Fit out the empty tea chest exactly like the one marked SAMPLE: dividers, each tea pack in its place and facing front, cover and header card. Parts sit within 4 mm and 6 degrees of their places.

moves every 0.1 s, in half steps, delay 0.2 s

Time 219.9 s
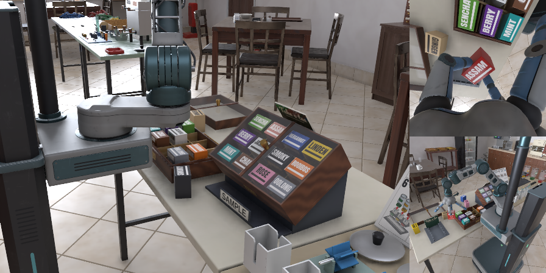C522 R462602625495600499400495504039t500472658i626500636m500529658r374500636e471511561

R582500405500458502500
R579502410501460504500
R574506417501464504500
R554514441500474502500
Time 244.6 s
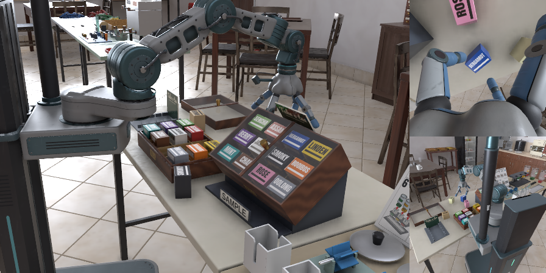C522 R563617590499600500573500568071t500455657i626500636m500545657r374500636e504529556

R500542500
R500544500
R500538500502502498500
R500530500
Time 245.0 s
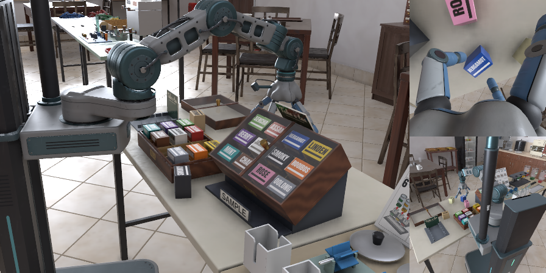C522 R563624590500600500573500568071t500455657i626500636m500545657r374500636e504531556

R500516500
hold
hold
hold
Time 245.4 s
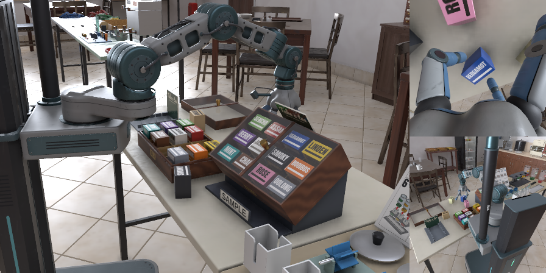C522 R563629590501600500574499567071t500455657i626500636m500545657r374500636e505534557

Rt500511500m500493500
Rt500510501m500495501
Rt500510501m500495502
Rt500509500m500494501
Rm500493500
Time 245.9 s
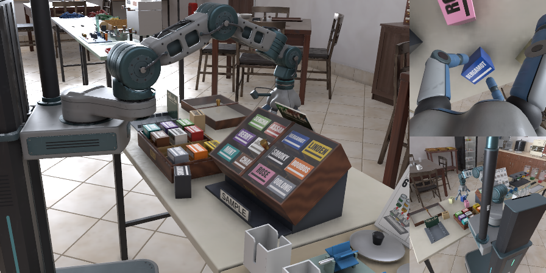C522 R563629590501600500574499567059t500463658i626500636m500541658r374500636e505534557

Rm500492499
Rm500492499
hold
Rm500493499
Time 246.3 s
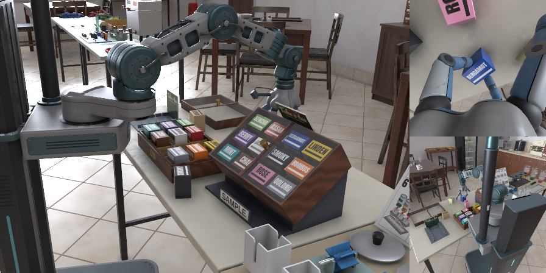C522 R563629590501600500574499567044t500471658i626500636m500534658r374500636e505534557

Rm500491498
Rt500501499m500490497
Rt500503498m500490496
R498498498500496500500t500505498m500490496
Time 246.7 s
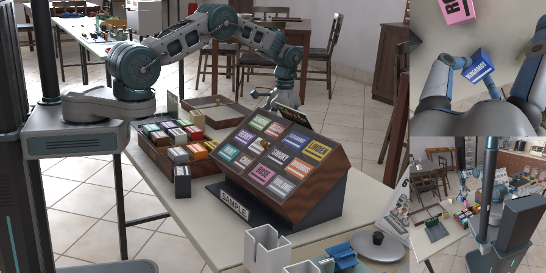C522 R563629590501600500574499567040t500470658i626500636m500529658r374500636e505534557

R491484498500484500500t500507497
R483466497500470500500
R471442495498446500500
R460422491498428500500
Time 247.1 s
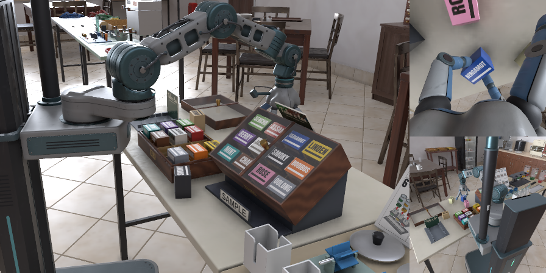C522 R562628590501600500570499571039t500469658i626500636m500528657r374500636e505532556

R454410492500418502500e454446470
R450410491498414502500e450450471
R447418489498412502500e450450473
R443430490498410502500e450458473
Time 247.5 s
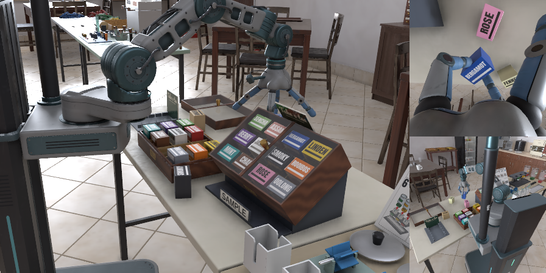C522 R553610588501600501521499598039t500470657i626500636m500528658r374500636e496522551

R439444489498410502500
R435458488498412502500
R430472487498412502500
R426486485500412502500
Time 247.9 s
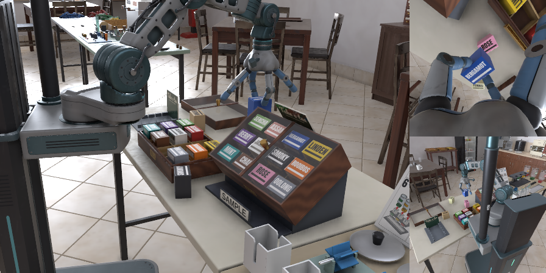C522 R541596585501600500455500589039t500470657i626500636m500528658r374500636e485512545

R422500484500412502500
R418512485500412502500
R414526486500412502500
R412538484500414502500
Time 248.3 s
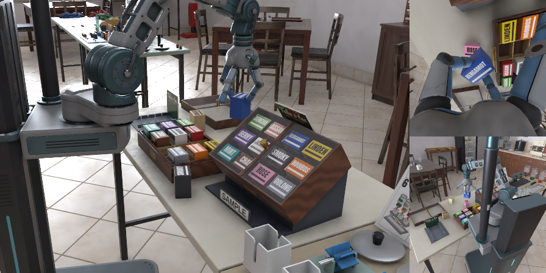C522 R524594581500600500410500543039t500470657i626500636m500528658r374500636e474505538

R412542484500416500500
R418542485500422500500e457492486
R437532487500440502500e470496489
R458520492500462502500e483498495
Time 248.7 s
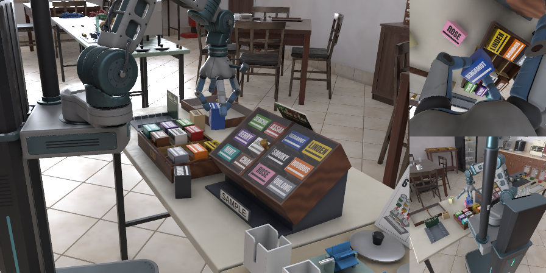C522 R505602578500600500402500480039t500470657i626500636m500528658r374500636e463501534

R479510496500482502500e491498498
R494504499500494500500
hold
hold
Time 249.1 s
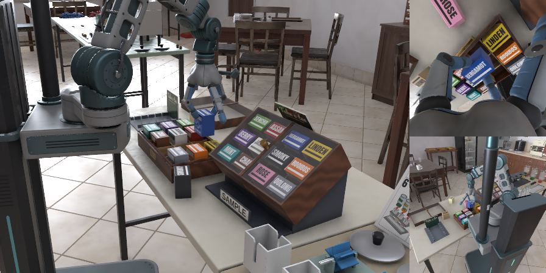C522 R498606576499600500410499456039t500470657i626500636m500528658r374500636e458500532

R502518500
R502538498500500502500
R500556500
R500564500
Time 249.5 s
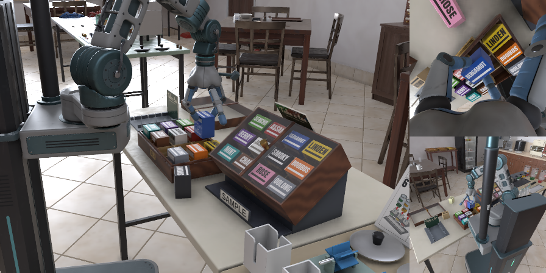C522 R498609576499600500410499456039t500470657i626500636m500528658r374500636e459501533

R500562500
R500552498502500498500
R500538498
R500524500
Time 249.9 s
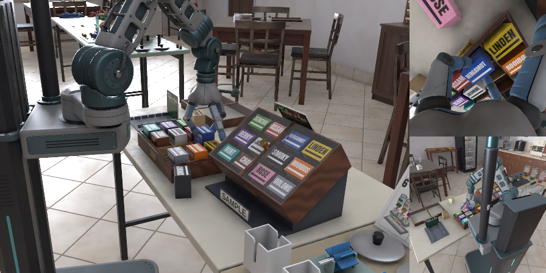C522 R498621576498600500410498456039t500470657i626500636m500528658r374500636e464505538

R500510500
R500502500
hold
hold
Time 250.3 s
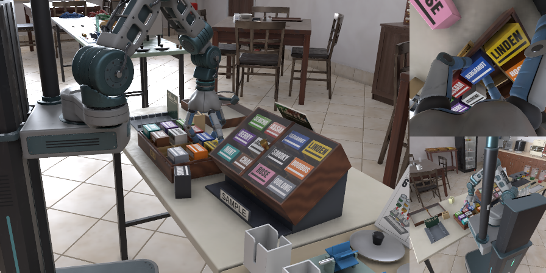C522 R498627576499600501410499456039t500470657i626500636m500528658r374500636e466507540

Rt500494500m500506500
Rt500491500m500505499
Rt500489500m500505499
Rt500496500m500505500
Rt500502500m500503500
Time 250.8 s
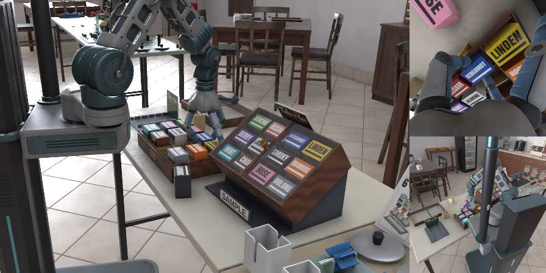C522 R498627576499600501410500456047t500466657i626500636m500531657r374500636e466507540

Rt500505501m500501501
hold
Rt500502500
hold
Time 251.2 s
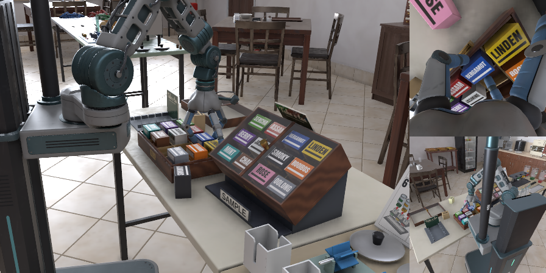C522 R498627576499600501410500456053t500463657i626500636m500535657r374500636e466507540

hold
R500480500
R500460500
R500452500
R500458500e480488481
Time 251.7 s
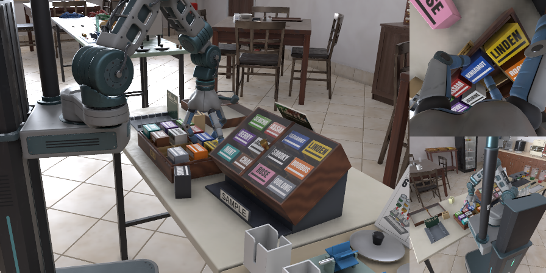C522 R498625576499600501410500456051t500465657i626500636m500535658r374500636e465507539

R500476500
R500492500
hold
hold
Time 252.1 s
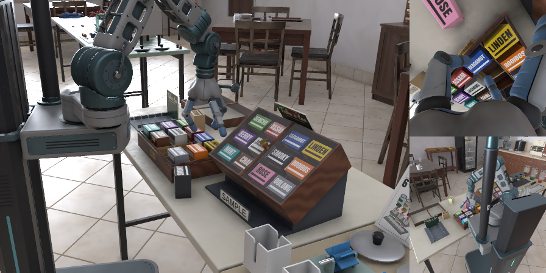C522 R498617576499600501410500456051t500465657i626500636m500535658r374500636e462504536

Rt500496500i497500503m500504500
Ri490500509
Ri490500509
Ri490500508
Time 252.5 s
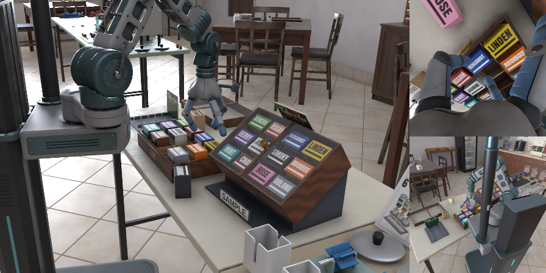C522 R498617576499600501410500456051t500465657i626500636m500535658r374500636e462504536

Ri489500508
Ri489500508
Ri489500507
Ri488500507
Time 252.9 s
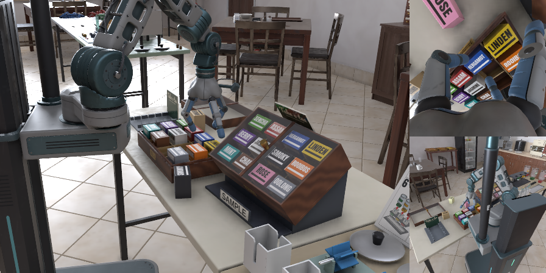C522 R498617576499600501410499456058t500461657i615500645m500539658r374500636e462504536

Ri488500506
Ri488500506
Ri488500505
Ri488500505
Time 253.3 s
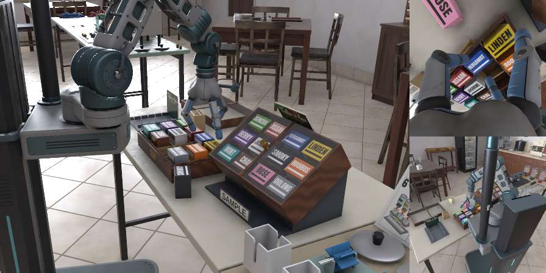C522 R498617576499600501410499456058t500461657i602500654m500539658r374500636e462504536

R498498498500502500500i487500504
R491492496500514500500i487500504
R484484489500530500500i487500503
R472472481500552500500i487500503
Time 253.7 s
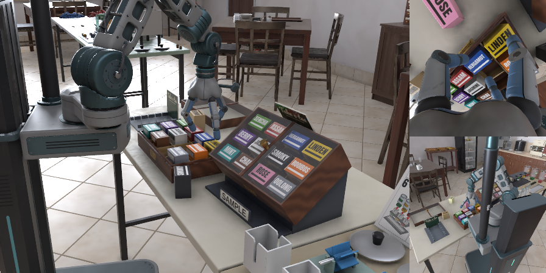C522 R498617576499600501410499456058t500461657i586500661m500539658r374500636e462504536

R464464472498570500500i487500502
R459462467498582502500i487500502
R461464465498586502500i487500501
R464470462498586502500i487500501e450486462
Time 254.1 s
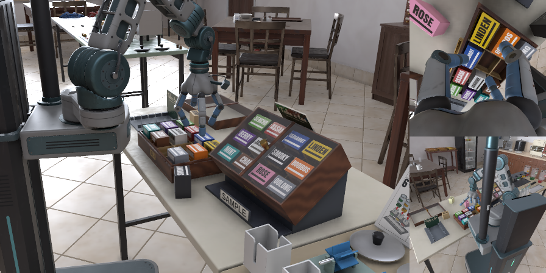C522 R493611572500600501400500491058t500461657i570500665m500539658r374500636e455500530

R468476459498586502500i487500500e451490464
R472480456498588500500i487500500e455490468
R477486455498588500500i487500499
R481492453498588502500i487500499
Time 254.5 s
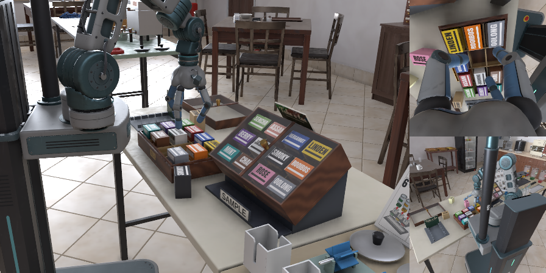C522 R485604563499600501415499553058t500461657i555500666m500539658r374500636e445496521

R483496450500586502500i487500498
R487502450500586500500i487500498
R490508447498586500500i487500497
R496514444498588502500i488500497
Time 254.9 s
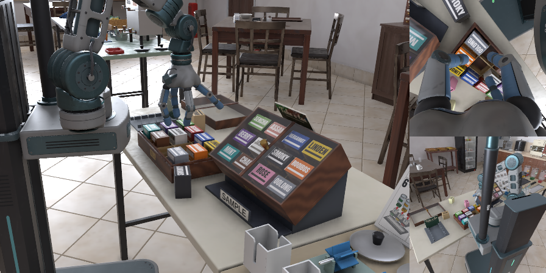C522 R481602553500600501466499594058t500461657i539500665m500539658r374500636e437494515

R500518443500588500500i488500496
R501524441500586500500i488500496
R505528438498586500500i488500496
R509530437498588500500i488500495
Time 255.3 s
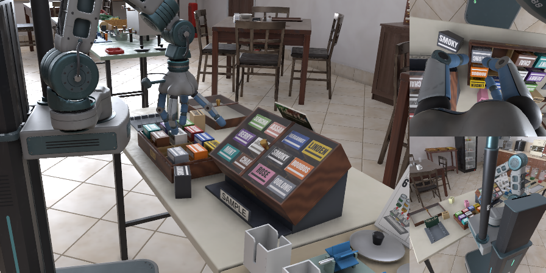C522 R480605541500600500531500595058t500461657i525500662m500539658r374500636e432494511

R509532437500586500500i489500495
R509532437500582500500i489500494
R508530444500576500500i489500494e511514492
R508522458498560498500i489500493e506516497
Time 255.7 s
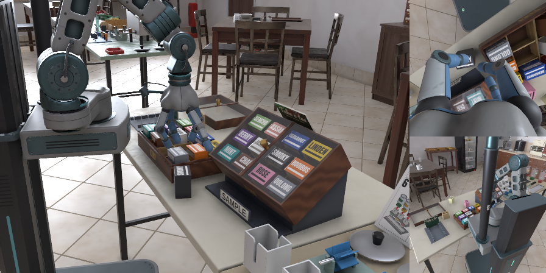C522 R481612528499600500582500557058t500461657i511500656m500539658r374500636e434495510

R503514473498538498500i490500493e506508497
R501508486500518498500i490500493
Ri490500492
R500500500500500500500i491500492
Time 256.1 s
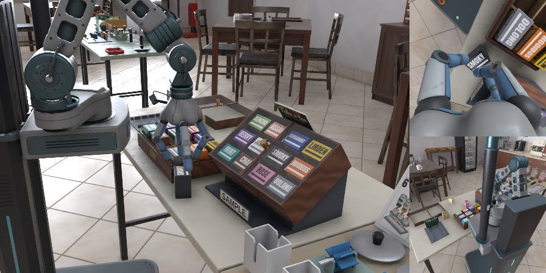C522 R483616519500600500598500518058t500461657i499500650m500539658r374500636e436498508

Ri493500493
Ri495500495
R500514502500500500500i497500495
R501530504500502500500i498500496
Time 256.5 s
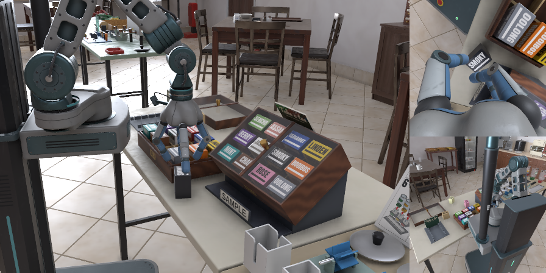C522 R483617517500600500599500513058t500461657i488500641m500539658r374500636e436498508

R500540502i498500496
R500542502i498500496
R498538500i498500496
R500530500i498500496
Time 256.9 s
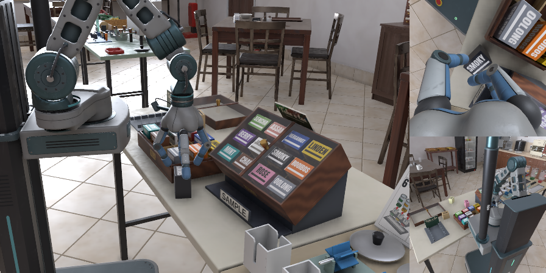C522 R483623518500600500599500512058t500461657i484500634m500539658r374500636e440500509

R500516500i499500496
Ri499500496
Ri499500496
Ri499500496
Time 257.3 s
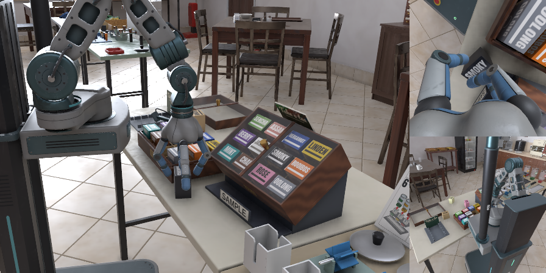C522 R483629518500600500599500512058t500461657i482500630m500539658r374500636e445503510

Rt500510500i499500496m500494500
Ri499500496
Ri499500496m500493500
Ri499500496m500493500
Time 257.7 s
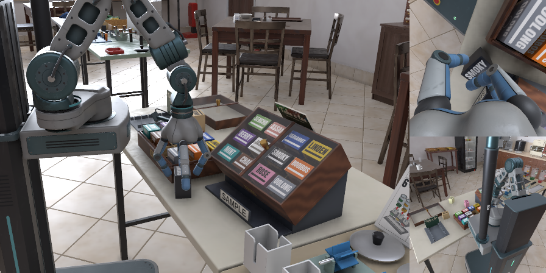C522 R483629518500600500599500512055t500464657i480500625m500538658r374500636e445503510

Ri499500496
Rt500501500i499500496m500494499
Rt500503500i499500496m500492498
Rt500504500m500491497
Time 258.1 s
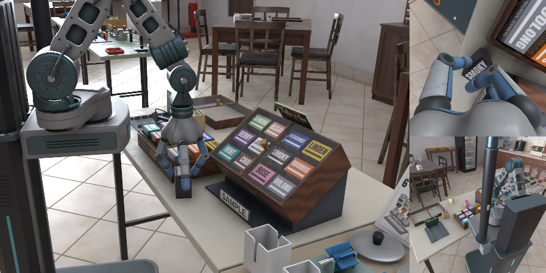C522 R483629518500600500599500512041t500470658i479500620m500531658r374500636e445503510

Rt500505499m500490496
Rt500506498m500490496
Rt500507497m500489496
hold
hold
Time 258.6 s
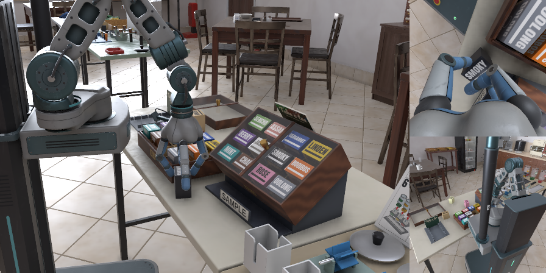C522 R483629518500600500599500512039t500471658i479500617m500529658r374500636e445503510

R499480504500486500500
R500456510500468498500
R501426518500446498500
R500404522500430498500
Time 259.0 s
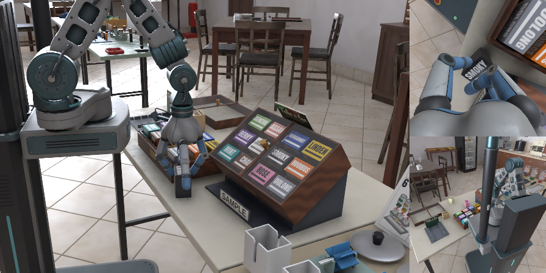C522 R483627518500600500599500516039t500471658i478500617m500529658r374500636e444502510

R499390527500418500500
R499384529500414500500
R501382528500412498500
R501382528500412498500e444492486
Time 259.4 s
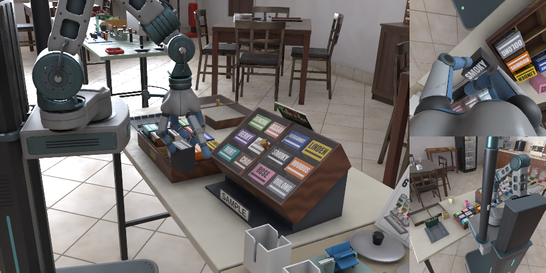C522 R483608523502600500580498560039t500471658i478500617m500529658r374500636e431494508

R501386528498412500500
R500394531498412498500
R502412534498412498500
R501434536498412498500
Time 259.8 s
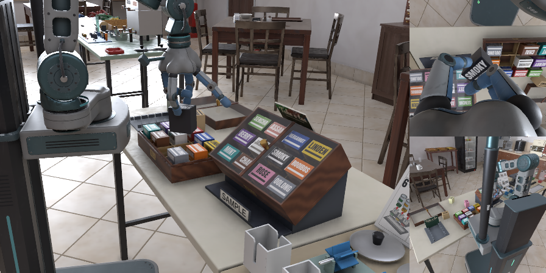C522 R483586528503600501534497594039t500471658i478500616m500529658r374500636e418492504

R501460540496412499500
R502482544495412497500
R501508551497412496500
R500532553497414496500e529498513
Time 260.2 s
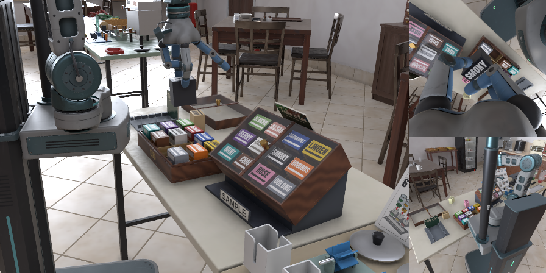C522 R483568537505600502462500592039t500471658i478500616m500529658r374500636e418492501

R500558557495414497500e537498522
R499578561495414497500
R500592563497412496500
R500600563497414494500
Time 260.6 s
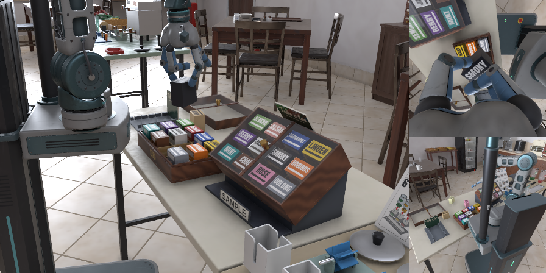C522 R483574548506600502413504550039t500471658i478500616m500529658r374500636e424491503

R499598561497418494500
R498592557497424494500
R500570543499440496500
R499546529499460496500
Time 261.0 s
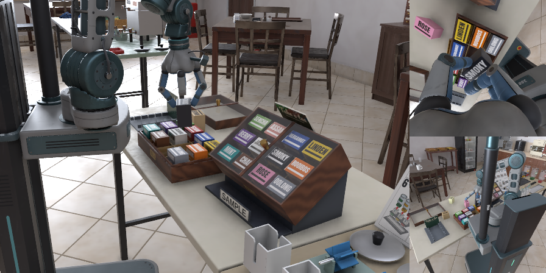C522 R482595562507600502401507488039t500471658i478500616m500529658r374500636e438492513

R498522513502480498500
hold
R500500500
hold
